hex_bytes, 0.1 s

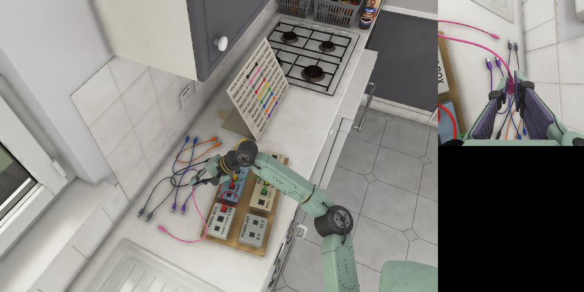R -144 1032 640, -75 67 0, -61 -69 39, 11. Base. Camera 1197, -5 79 61, 100 6 0

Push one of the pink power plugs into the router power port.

72C8037126FA82A9E6FF7800800800
